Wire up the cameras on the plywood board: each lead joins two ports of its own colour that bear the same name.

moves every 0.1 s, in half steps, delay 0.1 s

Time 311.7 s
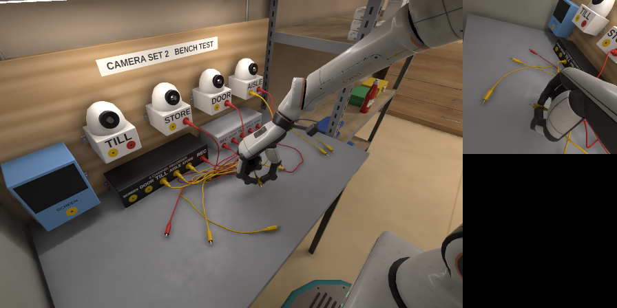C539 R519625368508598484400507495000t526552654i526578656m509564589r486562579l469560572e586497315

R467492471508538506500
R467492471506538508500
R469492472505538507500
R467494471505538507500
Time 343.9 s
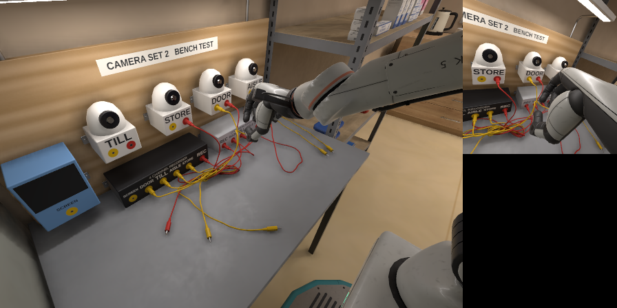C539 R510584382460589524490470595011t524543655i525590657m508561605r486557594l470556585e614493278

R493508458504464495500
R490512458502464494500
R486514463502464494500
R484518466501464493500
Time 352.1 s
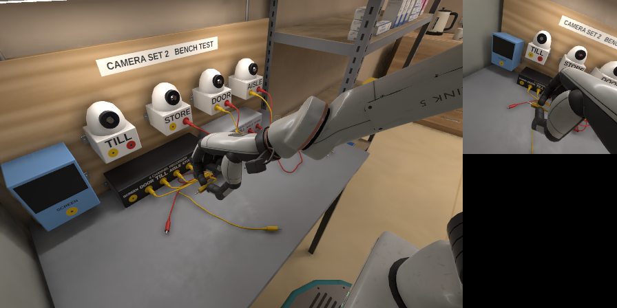C539 R483599341464593495433478571000t524553654i526578656m509564588r485562579l468559572e609492284

R497474523499536507500
R495476525498538509500
R494476526498538509500
R493476525498536506500
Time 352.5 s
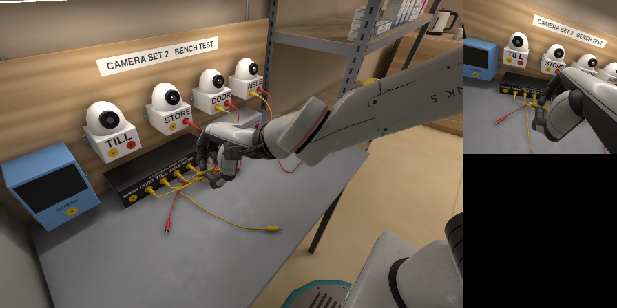C539 R483593347458590504458477588000t524553654i526578656m509564588r485562579l468559572e610492284

R491478526498536506500
R490480528498538506500
R489482530499538504500
R487486531497536503500
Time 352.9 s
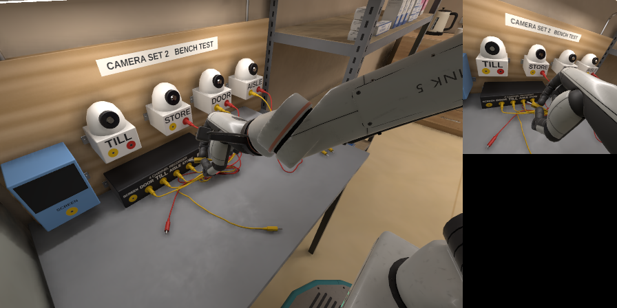C539 R481589353456588514486478596000t524553654i526578656m509564588r485562579l468559572e606492286

R486488533497538503500
R486490533499538502500
R483492533499538502500
R481496533499538502500
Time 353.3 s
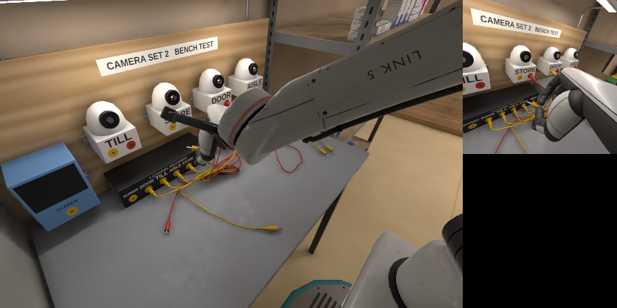C539 R479587361459588524514480597000t524553654i526578656m509564588r485562579l468559572e596492289

R479500535500538500500
R479502535500538500500
R478506536502538501500
R475508537503538500500
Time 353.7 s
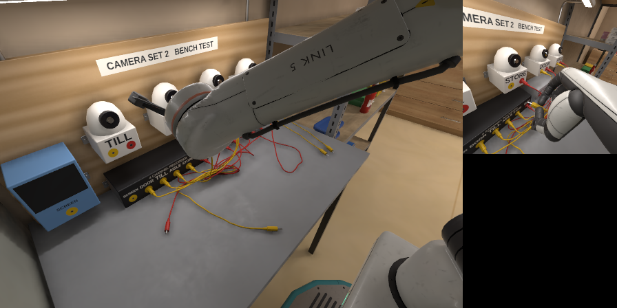C539 R475587369467588534542481589000t524553654i526578656m509564588r485562579l468559572e580495293

R471510538503538500500
R469510542502536501500
R463512545502532504500
R470510537502522504500
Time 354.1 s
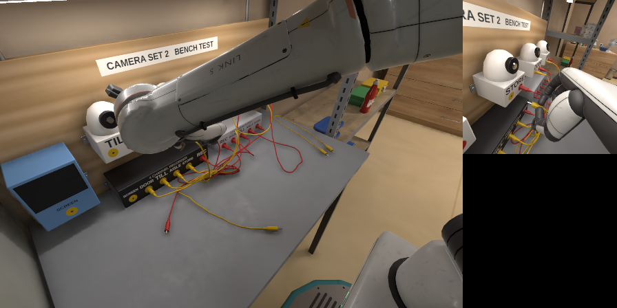C539 R470589376476587542563480575000t524553654i526578656m509564588r485562579l468559572e561502298

R488506518
hold
hold
hold
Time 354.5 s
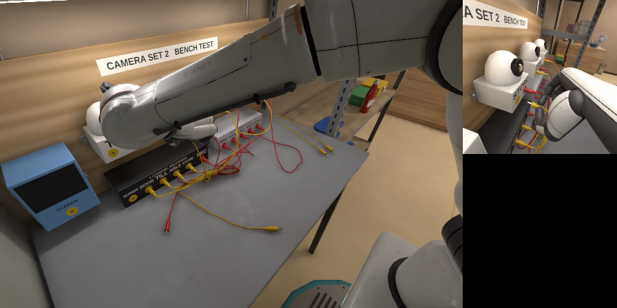C539 R466590382479587545570481569000t524553654i526578656m509564588r485562579l468559572e552508301

hold
hold
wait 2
R496496507495502496500
R491496514492502491500
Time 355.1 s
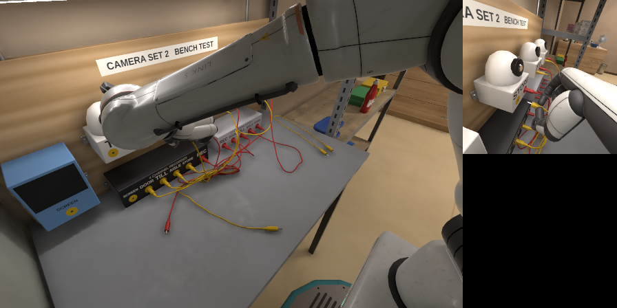C539 R466591382479587545570481569000t524553654i526578656m509564588r485562579l468559572e553507301

R487498515490502490500
R487498515491502492500
R489498514494500495500t505522488i505480487
R493498512
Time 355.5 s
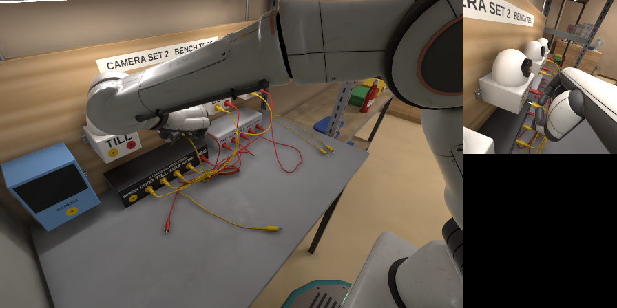C539 R463591385486591539570481569000t524553654i526578656m509564588r485562579l468559572e547512304

R495498509t504519490i504482490r500500499
R495496506t503515492i503486492m500500499r500501498l500501499
R499496504502500501500t503511495i502490495
Rr500500499
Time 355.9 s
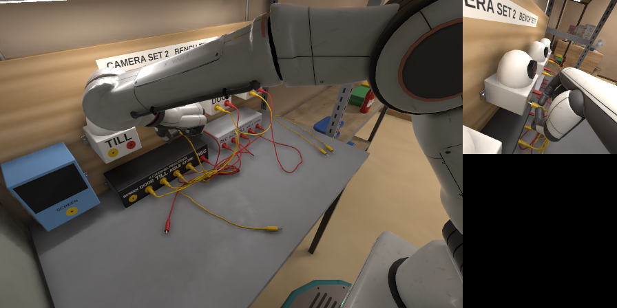C539 R461591386487591538569481569000t525552654i526578656m509564588r485562578l468560571e545514305

R502498501t503512494i502489494m500500501r500500501l501499501
Rt503515492i502486492
Rt504519490i504483489r500500501
R502496501t504522489i504481488
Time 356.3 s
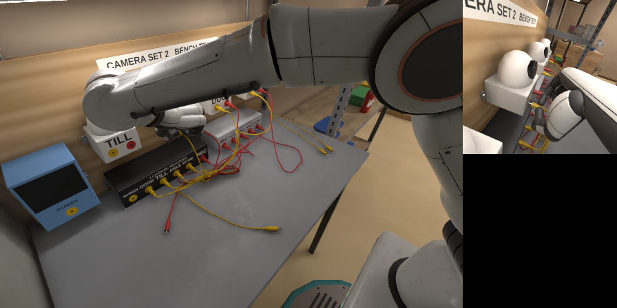C539 R461591386487591539570481569000t525552654i526578656m509564588r486562579l468559572e545514305

R502494501t505524487i505478486
R499492504t505525486i505477485
R496494505
R492496506502500504500
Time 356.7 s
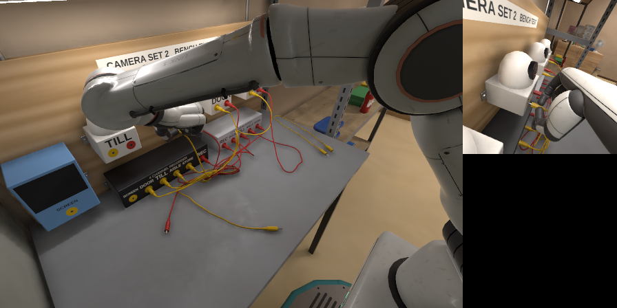C539 R460590387487591539569481569000t524553654i526578656m509564589r486562579l468559572e545514306

R491498508503498505500
R490494510502500501500
R486490511497504497500
R490496510498502499500
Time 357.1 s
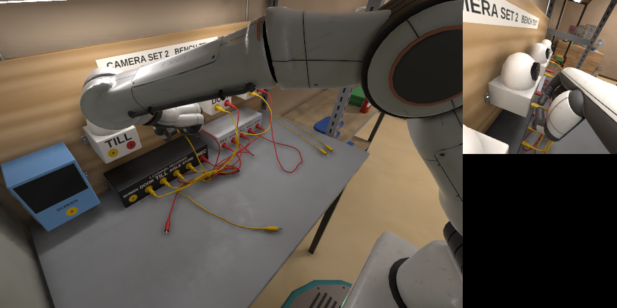C539 R459590388486591540570481569000t524553654i526579657m509564589r486562579l468559572e544515306

R495498506502496504500t504524486i505476484
hold
R495498506503498503500
R495498506502498501500
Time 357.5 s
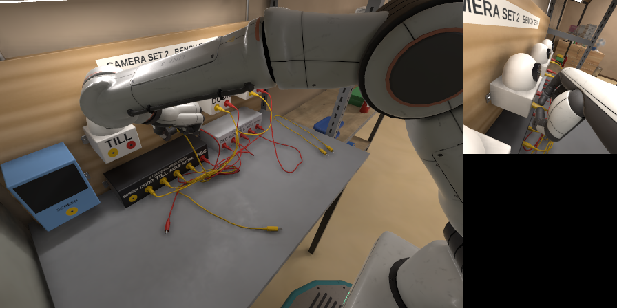C539 R458590388485591539570481569000t523553654i526579657m509564589r486562579l468559572e544516306

hold
hold
R499498504t504518490i504481488
R502498501t501506497i501493497
R502496501500500500500t500499500i500501500
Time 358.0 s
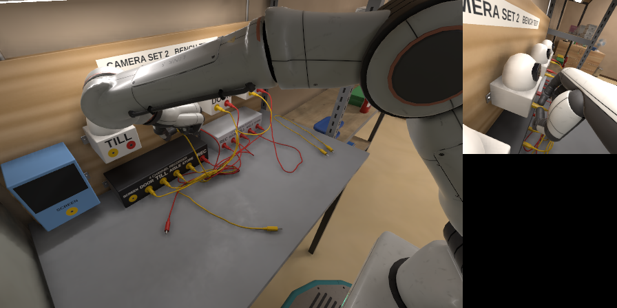C539 R458590388485591540569481569000t523553654i526579657m509564589r486562579l468559572e544515306

R503494500t500499500
R512488489500496500500t500498500i500502500
R523478475500490500500t500498500i500502500
R536472462502478501500t500494500i499507500m500499503r500499502l500499502
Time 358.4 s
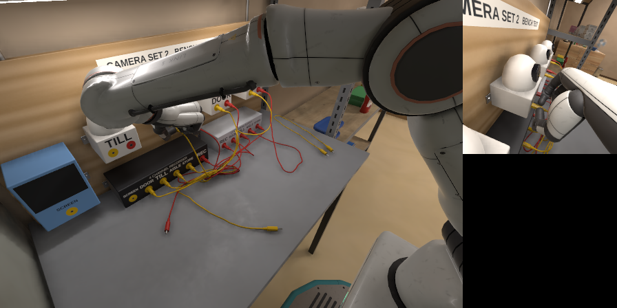C539 R459589388485590540569481570000t523551654i526580657m509564589r486562579l468559572e545514305

R544474456503468500500t501493501i499509500m500499508r500500505
R545482454503464500500m500499508r500499506l501497507
R543492457500464500500m500500509r500495507l501499504
R540498460500464500500m500499508r500497508l502498507
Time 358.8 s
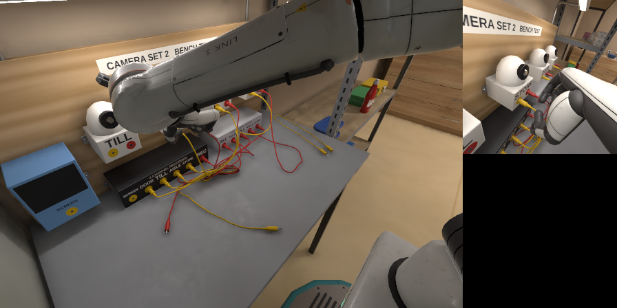C539 R466584378476590537552479583010t524544655i525589657m509563596r486561584l468557575e563501299

R536500462502464501500m500499507l501499506
R532504464502464501500m500500503r500500503l501499505
R531506466500464500500m500500502r500500502
R529510467500464500500
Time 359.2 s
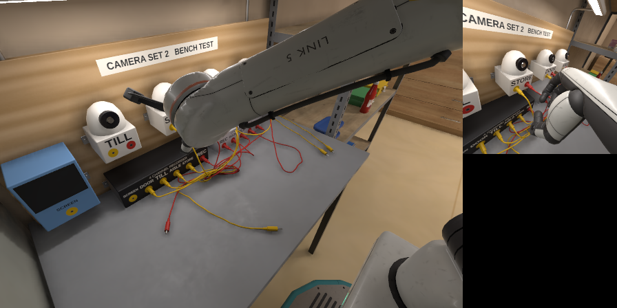C539 R473585369466589531527478594011t524543655i525590657m509562605r486557592l470555583e582494293

R527512467500462500500
R521516468500462500500
R517518467498462499500
R513522469498464499500
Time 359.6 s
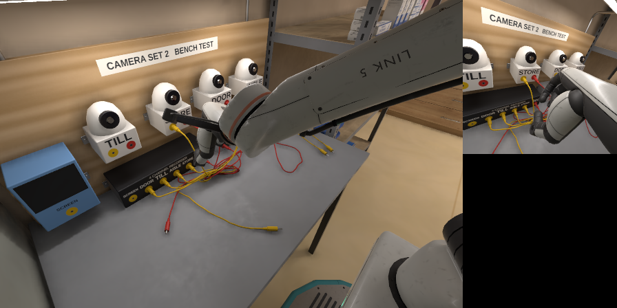C539 R478587362460589522502477597011t524543655i525590657m509562605r486557593l470555584e596492290

R508526471500464497500
R502528473498464496500
R497528475497464495500
R496530476497464495500
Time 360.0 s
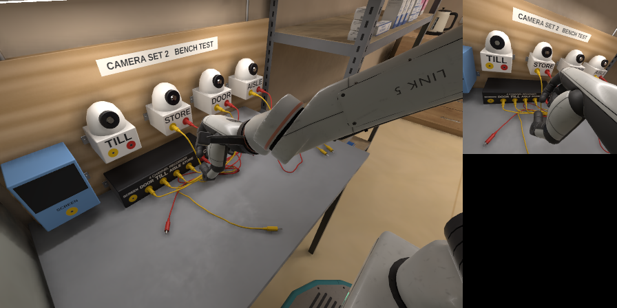C539 R479594354458590508471478593011t524543655i525590657m509562605r486557593l470555584e603492288

R495530478495464496500
R492530478494464495500
R491530480494464495500
R490530481494464495500
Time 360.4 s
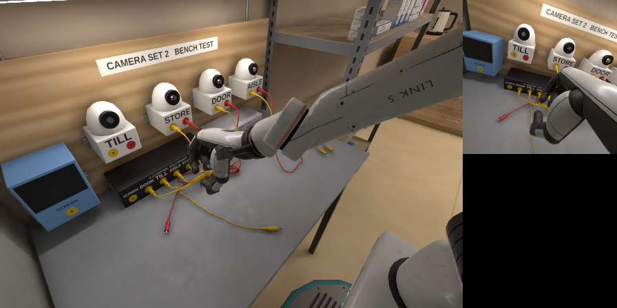C539 R478601347462592494445482582011t524543655i525590657m509562605r486557593l470555584e601492288

R491530480492464494500
R488528480492466494500
R486530483491466492500
R482532488489464494500
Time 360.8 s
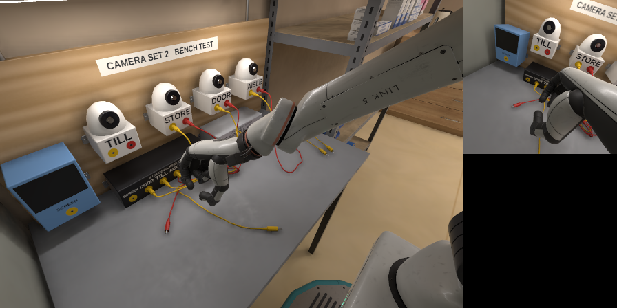C539 R476609341471594481424489564011t524543655i525590657m509562605r486557593l470555584e594492293

R477532494489464494500
R469530500490464497500
R462528508491466498500
R459524518493466499500
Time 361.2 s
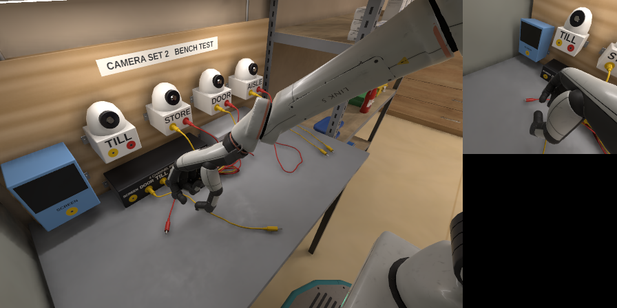C539 R472616338483593467409498540011t524543655i525590657m509562605r486557593l470555584e581496303

R456520526492464501500
R453518532493464502500
R452520536495466503500
R453532532495468503500
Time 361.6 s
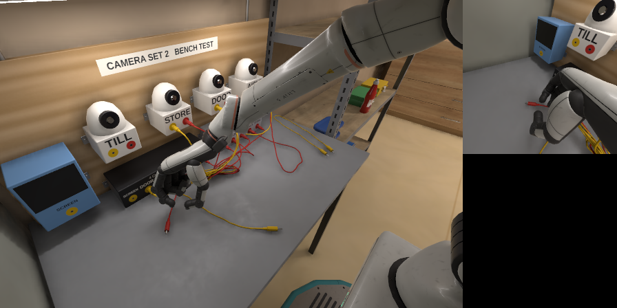C539 R463621342495591460401500513011t524543655i525590657m509562605r486557593l470555584e566504316

R457544524494472501500
R476530511497484500500
hold
hold
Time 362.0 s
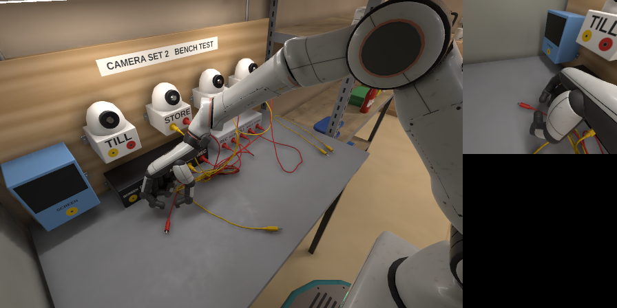C539 R455629347504590456400501492011t524543655i525590657m509562605r486557593l470555584e553517327

R502498501
hold
R501502493
R499510476
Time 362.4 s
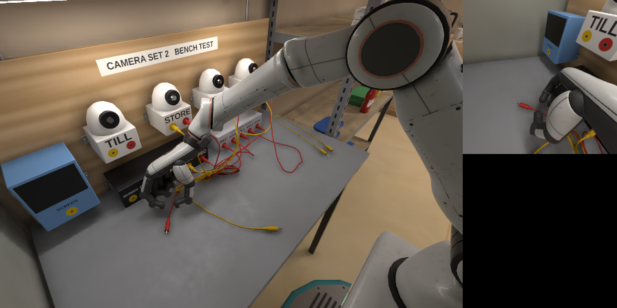C539 R455628347503590457400500493011t524543655i525590657m509562605r486557593l470555584e553517327

R498518462
R497520456
R498518462
R499520479
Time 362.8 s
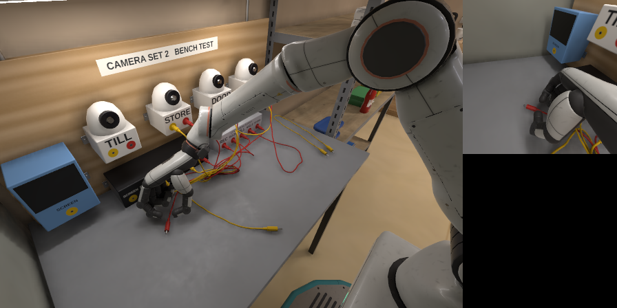C539 R454632342503590456400500493011t524543655i525590657m509562605r486557593l470555584e552517325

R502520494l500500501
R503518500
R503514500
R503508500l501500500
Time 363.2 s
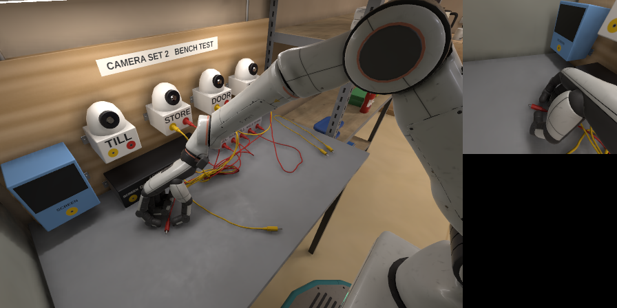C539 R453636338503590457400500493011t524543655i525590657m509562605r486558593l469555585e551518325

hold
hold
Rt500504500i500496500
R504506498i500495500
Ri500495500
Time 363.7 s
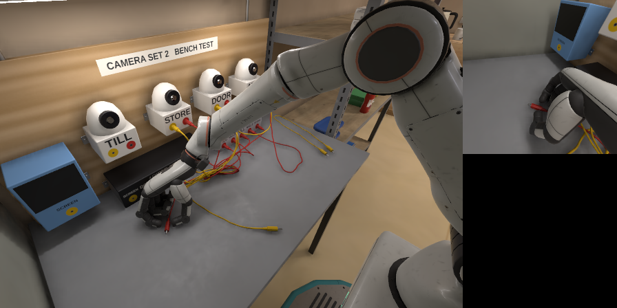C539 R453637338503590457400500493010t525544655i525589656m509562605r486558593l470555585e550518325

Rt499503500i500495500
Ri500495500
Rt499503500i500495500
Rt499503500i500495500
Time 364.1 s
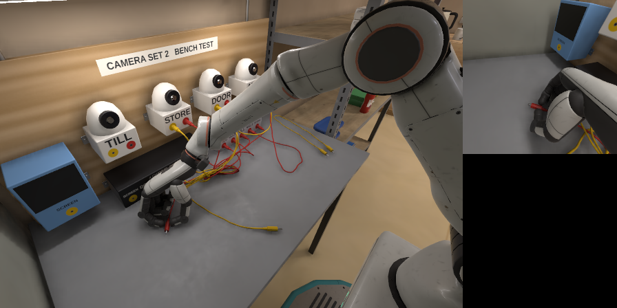C539 R453637338503590458400500493003t525548654i526582656m509562605r486558593l470555585e550518325

Rt499504500i500495500
Rt500502499i501498499
Rt501513494i502488493m500500497r500500497l500501497
Rt502522489i504479487m500499495r500500496l501500496
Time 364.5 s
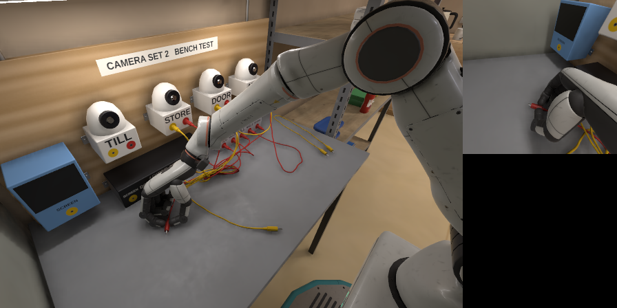C539 R453637338503590457400500493000t525550654i526579657m509562605r486558593l470555585e550518325

Rt503526486i505476484r500500496l501501496
Rm500500495r500500496l501501496
Ri504476485m500500495r500500496l501501496
Rm500500496r500501496l500501497
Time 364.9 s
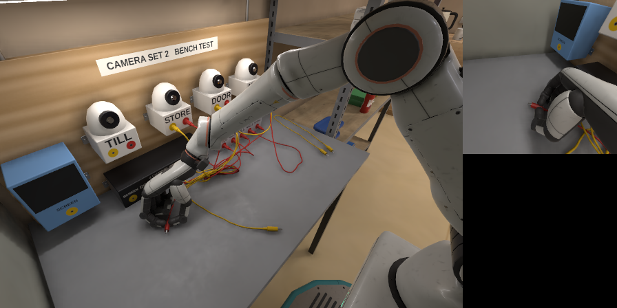C539 R453637338503590457400500493000t525552654i527577656m509561600r486558588l470557580e550518325

Rm500500496r500501496l500501497
Rt503526486m500500496r500501496l500501497
R504502495497502500500m500500496r499501496l500501497
R503496487m500501497l500501497
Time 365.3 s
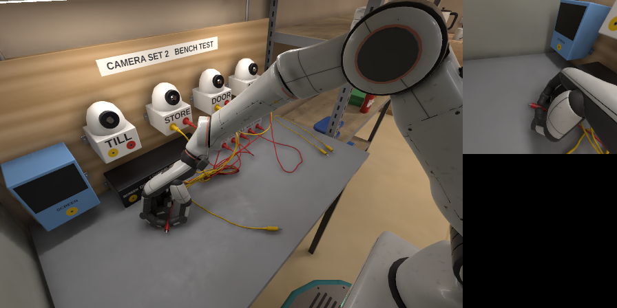C539 R453637338503590457400500493000t525552654i527577656m509561594r486558584l470558576e550518325

R502488476498504499500m500501497r499502498
R500480469500506500500m500502498r500502498
R499476466502506501500t503522489i504479488m500502498l500501499
R500478462500506500500t503523488i504478487r500502499
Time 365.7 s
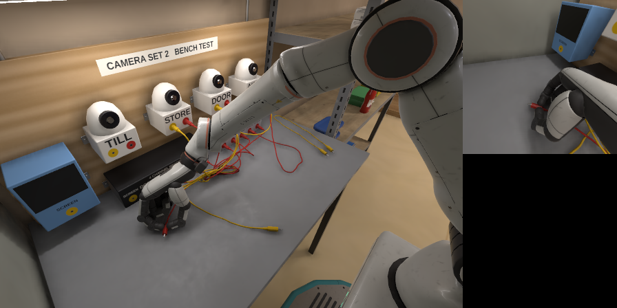C539 R453635334502590456400500496000t525552654i527577656m509563590r486560580l469559573e552515322

R500478462500506500500t503525486i505476484
R499478463499504502500t504527485i506475483
R500480462499504502500
R499484466500504500500
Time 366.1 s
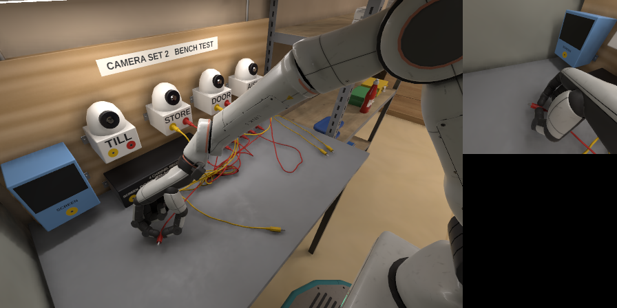C539 R453631325500590456400500500000t525552655i526577657m509564589r486562579l469560572e555510316

R500486472500504500500
hold
hold
Rt503526486i505476484
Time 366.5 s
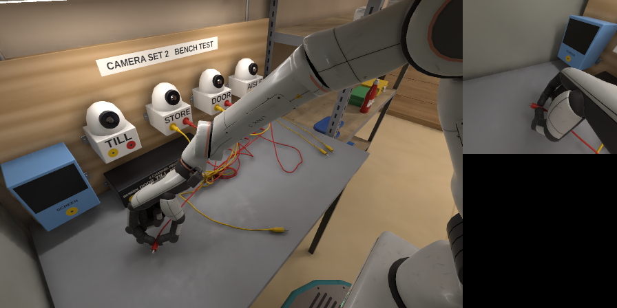C539 R452628320498590456400500503000t525552655i526577657m509564589r486562579l469560572e557508313

Rt503522488i505479487m500500499r500500499l500500499
R503494500t502518491i503483490m500501497r499501497l500501498
R503482500t502513494i503487493
R502472501500502500500i502488493m499500500r500500499l501500500
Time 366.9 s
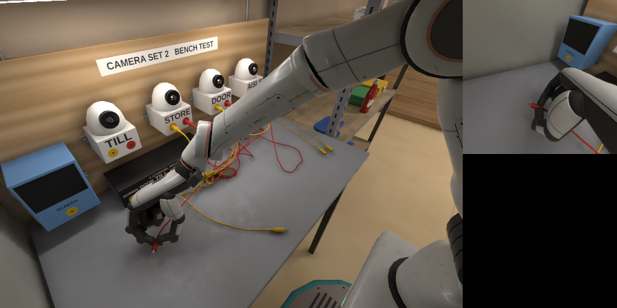C539 R452628320498590456400500503000t525552655i527577657m510565587r486562578l468560571e557508313

R503462505494508495500i500487493m500499502r500500501l501499501
R504460511489514486500t502514493
R503460515484518479500t502517491i502484490r500500501l501499501
R505464517485520475500t503520489i503482488m500500501
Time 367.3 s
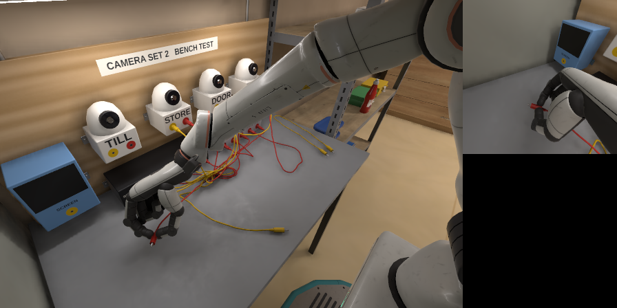C539 R453621321500588452401505509000t524551655i527577657m509564588r486562578l468560571e560506312

R505468519486520473500t503522488i504480487
R502470520489522473500t504525486i505477485
R503474518493524474500t504527484i505475483
R505476517495524475500
